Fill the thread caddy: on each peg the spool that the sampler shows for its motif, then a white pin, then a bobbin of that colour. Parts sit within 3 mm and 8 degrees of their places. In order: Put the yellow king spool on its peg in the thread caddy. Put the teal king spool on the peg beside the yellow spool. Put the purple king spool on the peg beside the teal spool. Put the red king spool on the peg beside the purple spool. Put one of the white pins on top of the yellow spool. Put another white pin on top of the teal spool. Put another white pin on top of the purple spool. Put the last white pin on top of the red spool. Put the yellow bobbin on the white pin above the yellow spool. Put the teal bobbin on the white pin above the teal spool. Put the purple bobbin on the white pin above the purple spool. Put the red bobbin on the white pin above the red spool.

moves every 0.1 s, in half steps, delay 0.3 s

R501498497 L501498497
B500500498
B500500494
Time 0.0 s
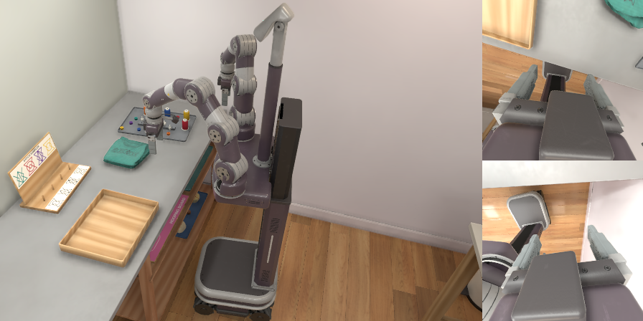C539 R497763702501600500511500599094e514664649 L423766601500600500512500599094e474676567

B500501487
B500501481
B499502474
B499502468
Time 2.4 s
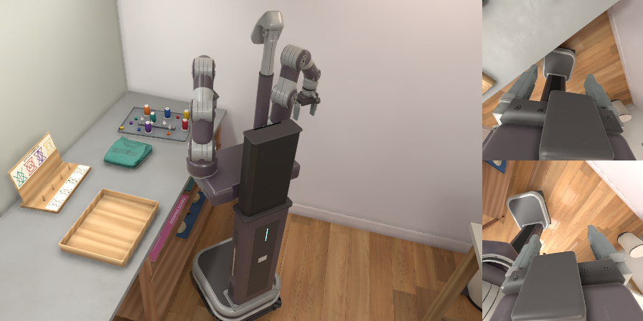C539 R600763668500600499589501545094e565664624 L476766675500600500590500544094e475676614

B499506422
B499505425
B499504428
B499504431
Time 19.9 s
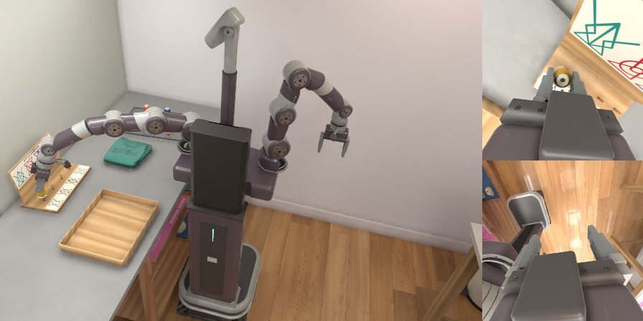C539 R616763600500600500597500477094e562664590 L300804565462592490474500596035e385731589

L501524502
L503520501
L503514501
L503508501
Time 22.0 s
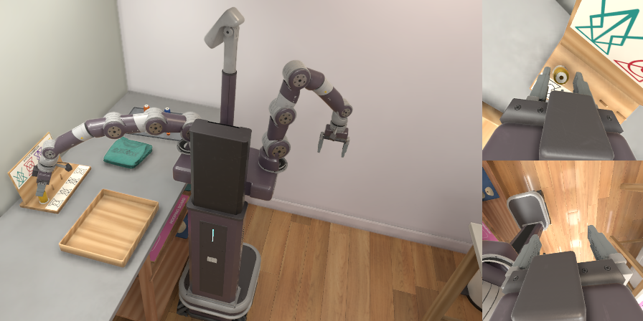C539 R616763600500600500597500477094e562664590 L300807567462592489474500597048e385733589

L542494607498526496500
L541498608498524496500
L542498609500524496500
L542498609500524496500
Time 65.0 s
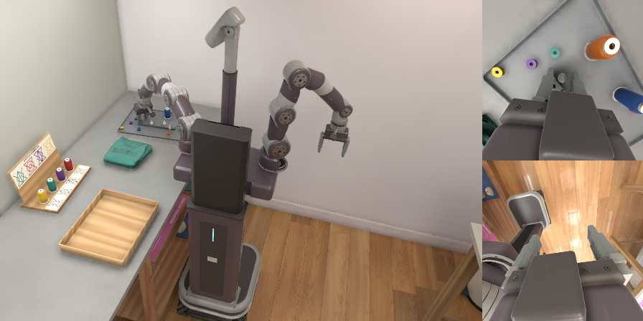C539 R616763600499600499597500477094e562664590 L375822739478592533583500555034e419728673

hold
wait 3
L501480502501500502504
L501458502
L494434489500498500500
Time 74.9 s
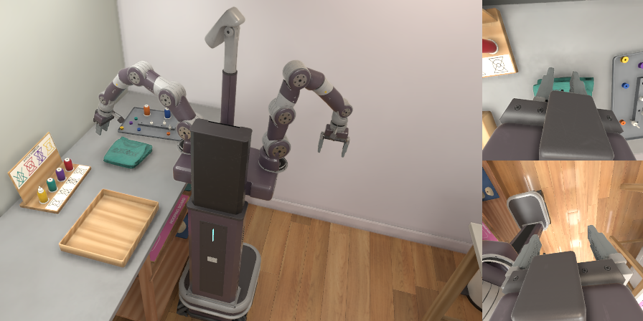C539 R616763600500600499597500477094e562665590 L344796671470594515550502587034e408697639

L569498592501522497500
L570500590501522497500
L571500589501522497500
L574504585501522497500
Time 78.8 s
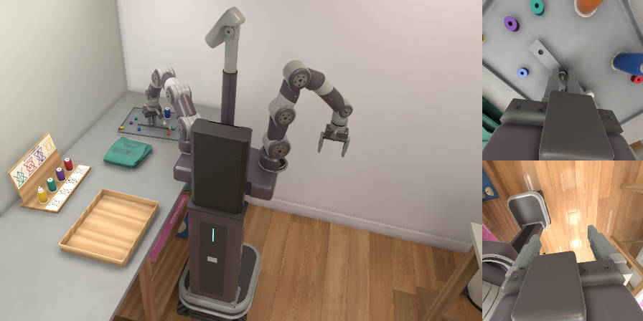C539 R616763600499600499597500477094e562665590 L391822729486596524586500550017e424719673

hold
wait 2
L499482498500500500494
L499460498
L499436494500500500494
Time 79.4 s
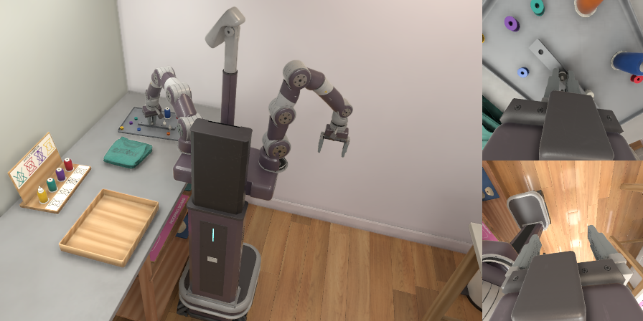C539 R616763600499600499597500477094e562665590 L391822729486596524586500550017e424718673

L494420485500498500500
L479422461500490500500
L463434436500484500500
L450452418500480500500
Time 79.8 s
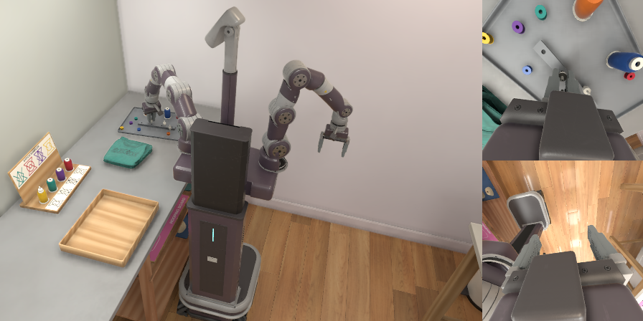C539 R616763600500600499597500477094e562665590 L391815729486596524586500550016e425713671

L446470409499478498500
L444482405497478499500
L443488404498478501500
L442494402498476501500
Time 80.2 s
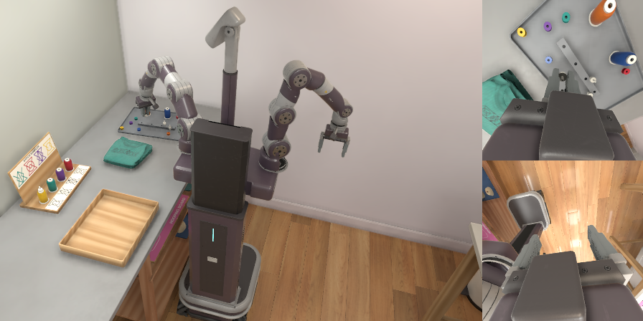C539 R616763600499600499597500477094e562665590 L383801717483596524581499559016e424700661

L442498402498476501500
L443498404498476501500
L443500404498476501500
L443500404496476502500
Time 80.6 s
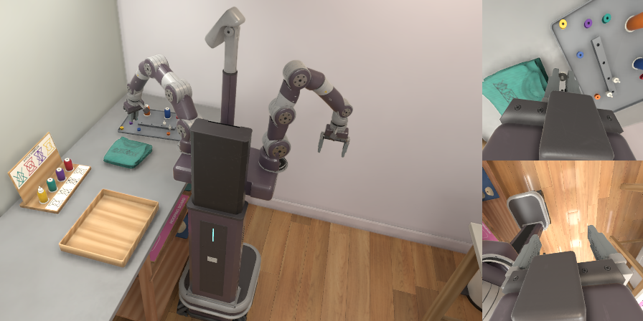C539 R616763600499600499597500477094e562665590 L371798697480596521570499571016e419695651

L443500404496476502500
L444500401498478501500
L444500401498478501500
L443498404498476501500
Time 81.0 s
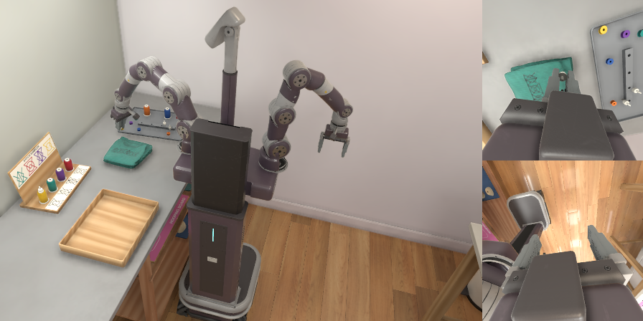C539 R616763600499600499597500477094e562665590 L359798677477596516557500582016e413694641

L443500404498476501500
L443500404498476501500
L445500403498476501500
L445498403498476501500
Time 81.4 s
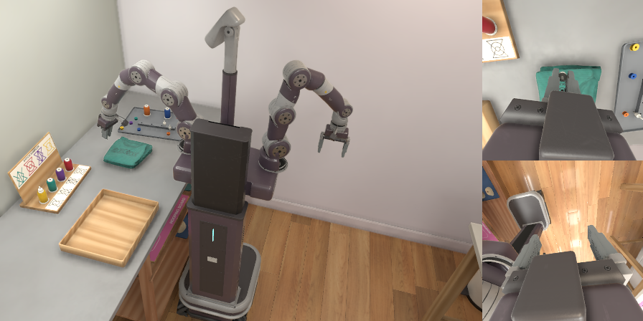C539 R616763600499600499597500477094e562665590 L345798654474596511540500592016e406695629

L443498404498476501500
L443500404498476501500
L445500403498478501500
L445500403498478501500
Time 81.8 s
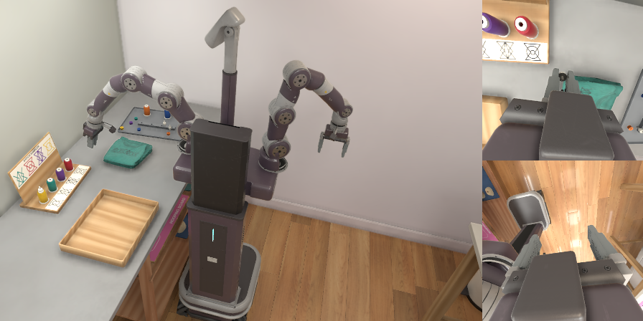C539 R616763600499600499597500477094e562665590 L333798633473596506524501597016e400699620

L444498405498476501500
L444498405499476503500
L445500404501478502500
L445502404501478502500
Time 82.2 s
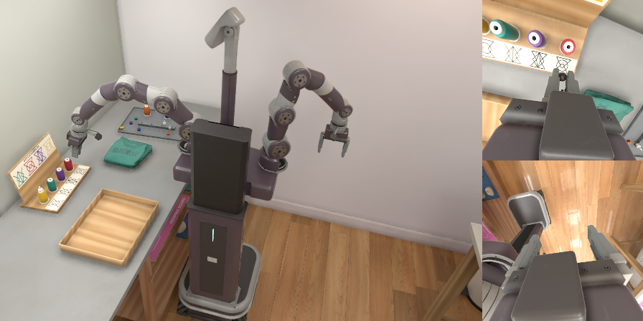C539 R616763600499600499597500477094e562665590 L321798613473596501508501600016e393706610

L448504410501478502500
L459506429499482503500
L471506452498488501500
L487502475498494501500
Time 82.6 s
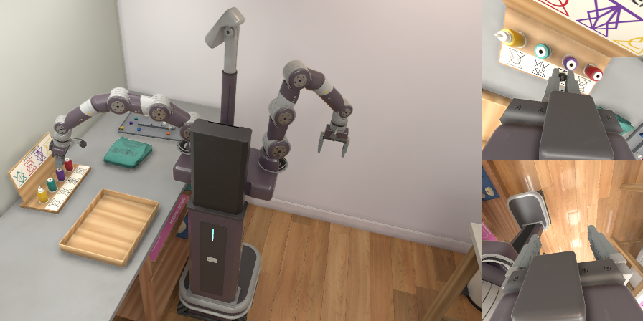C539 R616763600499600500597500477094e562665590 L310798595473596498493500600016e389714603

L498500492
L502498499
hold
hold
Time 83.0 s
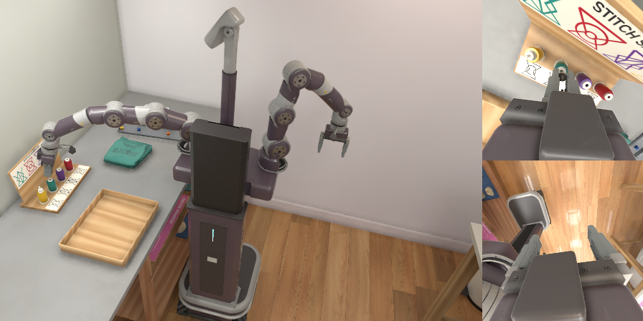C539 R616763600500600500597500477094e562665590 L303800584473596495484500599016e385725598

L501498502
L501498502
L503504501
L503510501
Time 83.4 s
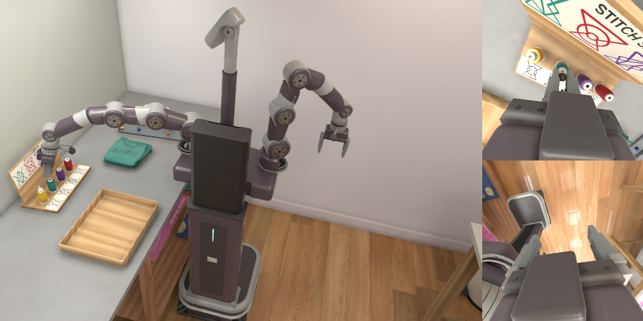C539 R616763600500600500597500477094e562665590 L303800584472596495484500599016e385725597

L503512501
L503510501
L504512503
L504512503
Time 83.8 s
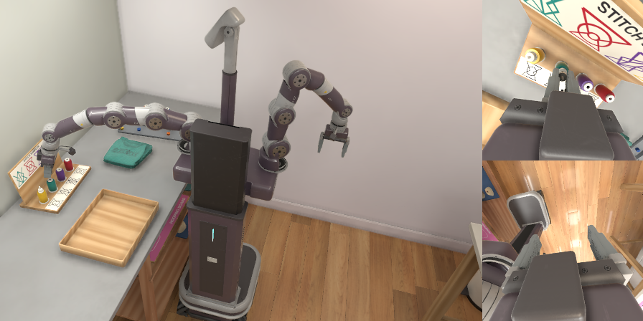C539 R616763600500600500597500477094e562665590 L303802584472596495484500599016e384727597

L503512501
L503512501
L503508501
L501504502
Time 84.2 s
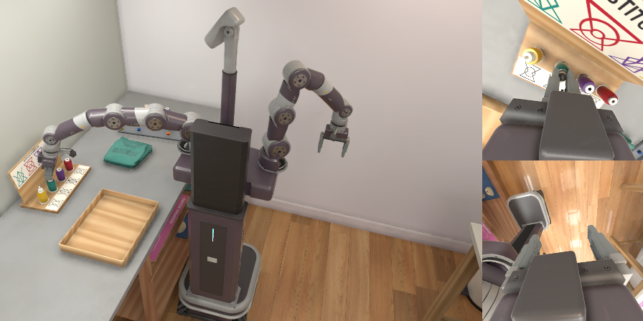C539 R616763600500600499597500477094e562665590 L303805584473596495484500599016e384729597

hold
hold
hold
hold
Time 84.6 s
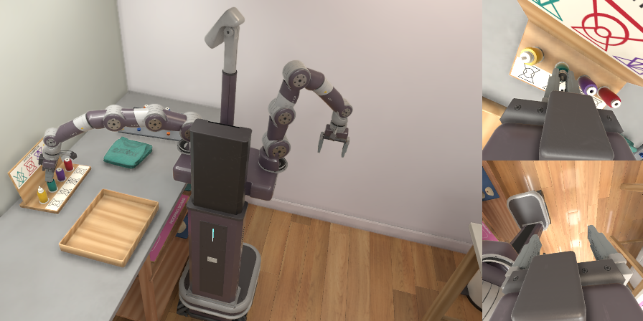C539 R616763600500600499597500477094e562665590 L303807584472596495484500599016e384730597

L503498501501500502514
hold
hold
hold
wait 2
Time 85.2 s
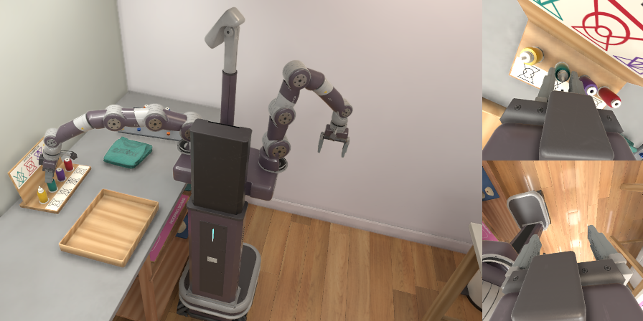C539 R616763600500600499597500477094e562665590 L304807584472596496484500599030e384729597

hold
hold
L504496503
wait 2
L504498503
hold
L501494502
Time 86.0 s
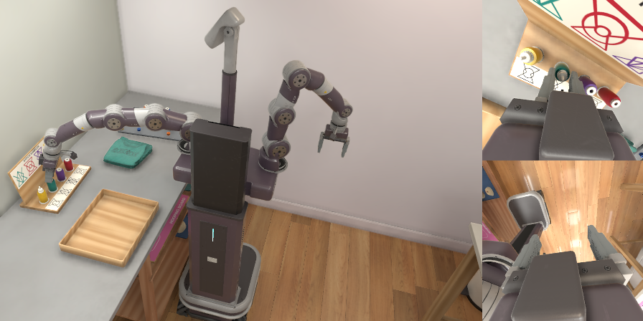C539 R616763600500600500597500477094e562665590 L304807584472596496484500599030e384729597

L501472502
L507450508500502500500
L527450540497510499500
L546464575497518499500
L556476595497524499500
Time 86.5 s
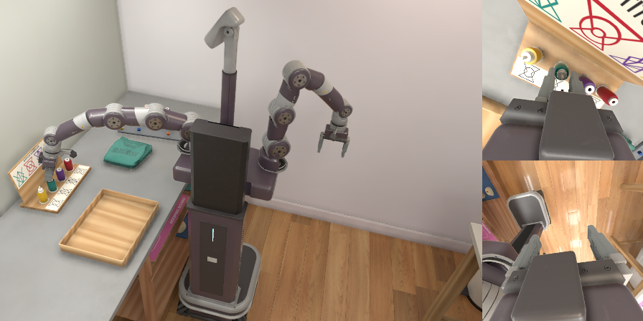C539 R616763600500600500597500477094e562665590 L304803584472596496484500599030e384727597

L559486600497526499504
L559494600499526498500
L561496599499526498500
L562498601499526498500
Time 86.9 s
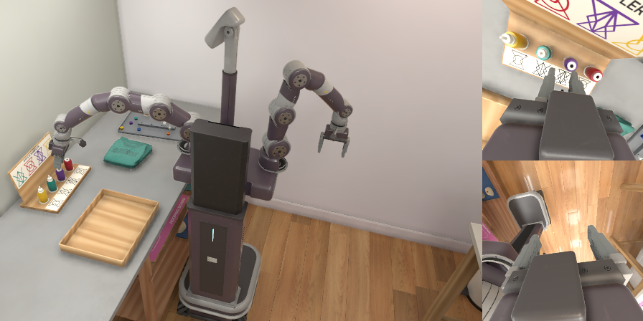C539 R616763600500600499597500477094e562665590 L313797600471596498497502600030e390712604

L562498601499524498500
L562498601502524499500
L561498599502524499500
L561500599502526499500
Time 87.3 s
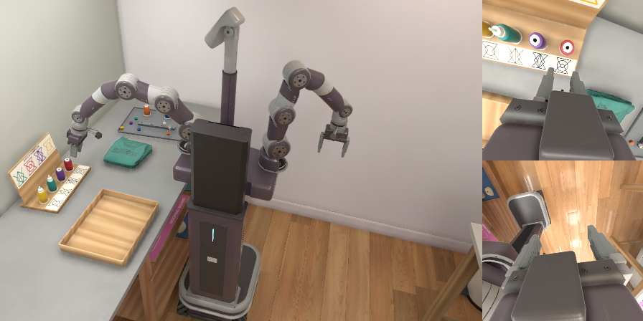C539 R616763600500600499597500477094e562665590 L325796621471596502516503599034e397702614

L564500600501526497500
L564498600502524499500
L564500597502524499500
L566500596502524499500
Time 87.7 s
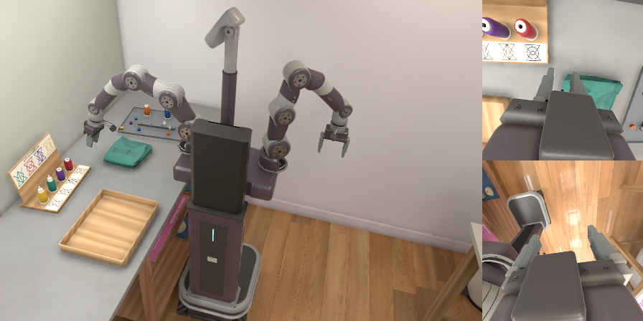C539 R616763600500600499597500477094e562665590 L340796645472596508535503593034e405695626

L568498595502524499500
L568498595502524499500
L570500594502524499500
L570500594502524499500
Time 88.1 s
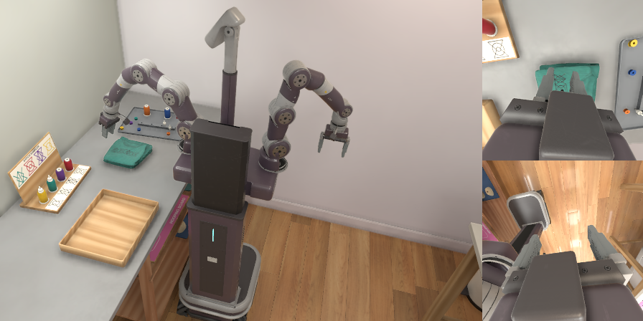C539 R616763600500600499597500477094e562665590 L352796663474596512549502587034e410693633

L571498593503524496500
L575498591503526496500
L575498591502526499500
L576500589502524499500
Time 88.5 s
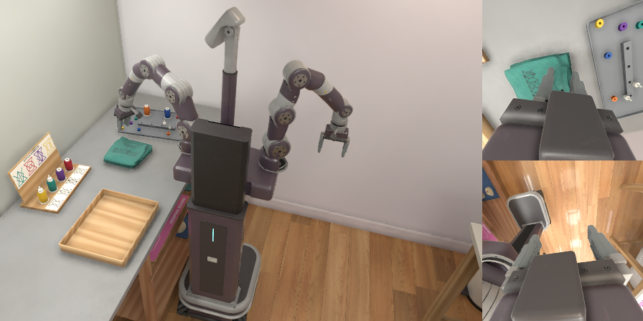C539 R616763600500600499597500477094e562665590 L368796685478596517565502576034e419692644

L576500589502524499500
L577502588502526499500
L579508587504526498500
L578516585504524498500
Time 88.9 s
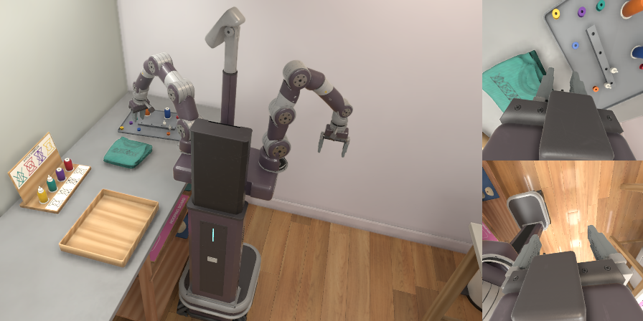C539 R616763600500600499597500477094e562665590 L384796704481596521577501563034e426693653

L576526581501524497500
L570542574500524500500
L559558561502520499500
L540560540502512499500
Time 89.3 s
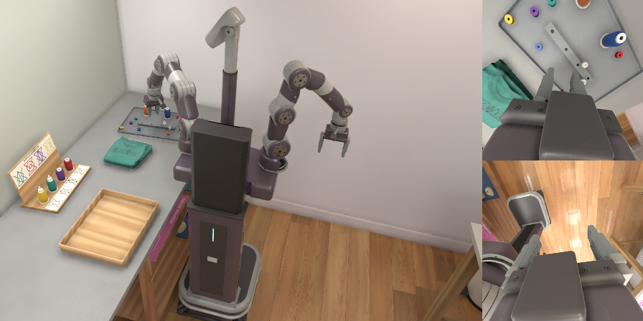C539 R616763600499600499597500477094e562665590 L401800722486596524588500548034e432698663

L519550519502506499500
L506528506
hold
hold
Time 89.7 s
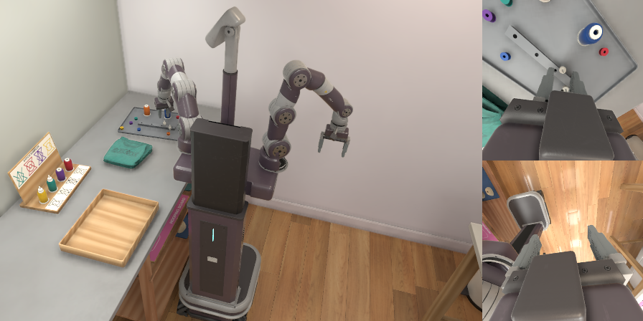C539 R616763600499600499597500477094e562665590 L409811731489596525592500540034e435705670

hold
L502500499
hold
hold
L499508498
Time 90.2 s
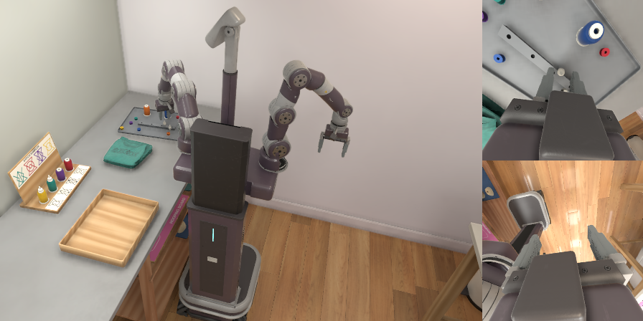C539 R616763600499600499597500477094e562665590 L410813731489596526592500539034e435708672

L499518498
L499526498
L499528498
L501526497
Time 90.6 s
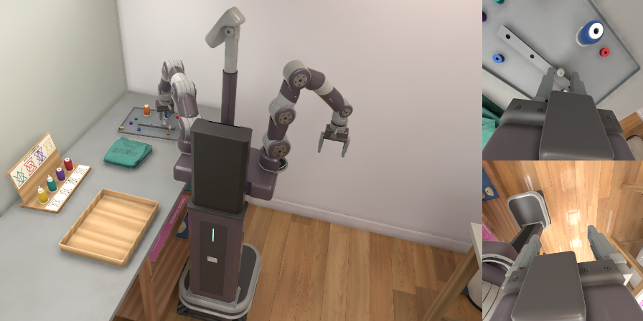C539 R616763600499600499597500477094e562665590 L410814731489596526592500539034e435709672

L501520497
L501512497
L501508497
hold
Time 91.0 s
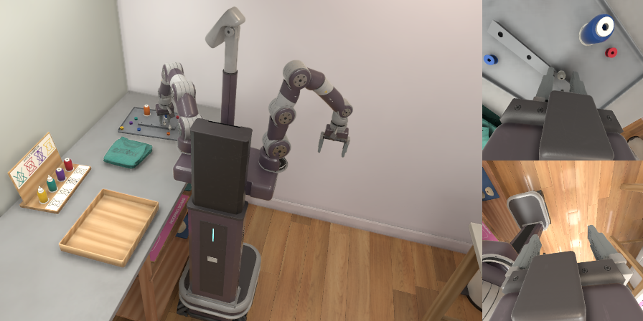C539 R616763600499600499597500477094e562665590 L409821731489596526592500539034e434714674

hold
L500496500500502500480
hold
hold
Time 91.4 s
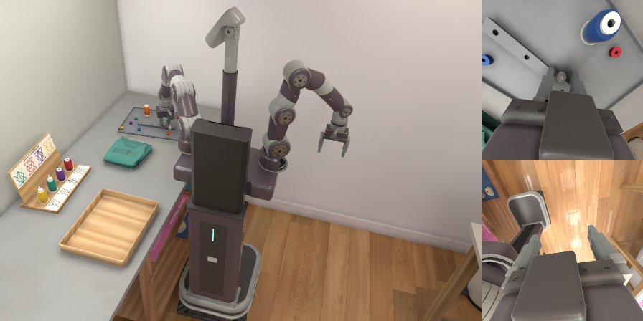C539 R616763600499600499597500477094e562665590 L410822731489596526592500539034e434715674

hold
L501498497501500502497
hold
hold
hold
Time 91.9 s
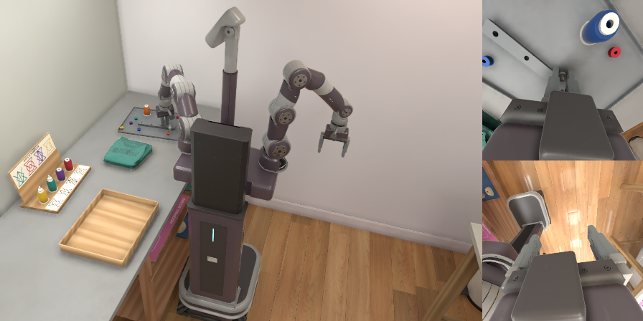C539 R616763600499600499597500477094e562665590 L409822731489596526592500539017e433715674

hold
L499498498
L498498496
L498500496
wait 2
L500480500499500498494
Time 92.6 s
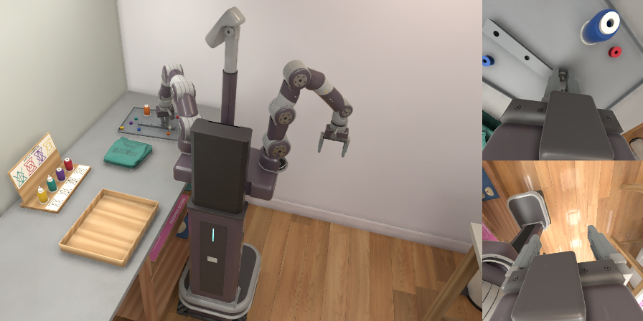C539 R616763600499600499597500477094e562665590 L409822731489596527592500539017e434715674

L498460501
L493434495500498500500
L485420481500494500500
L464420458500488500500
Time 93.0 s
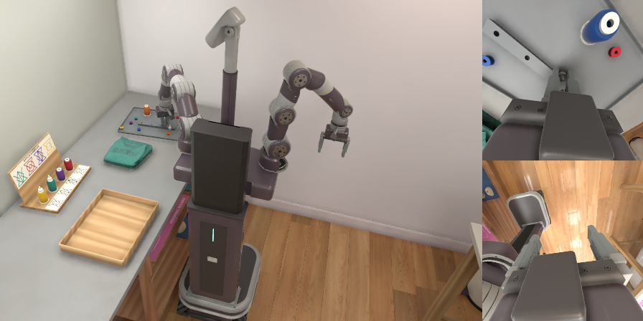C539 R616763600499600499597500477094e562665590 L409820731489596527592500539017e434712673

L443434438498482501500
L431454424498478501500
L425470418498476501500
L423482414498474501500
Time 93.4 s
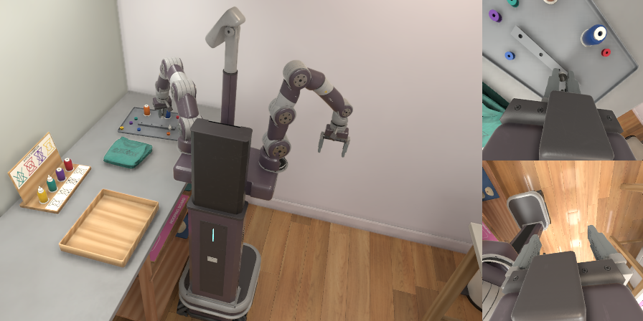C539 R617763600499600499597500477094e562665590 L405806727488596526590499543017e433703667

L423490412498474501500
L422494411498476501500
L423498410498476501500
L423498410499474503500
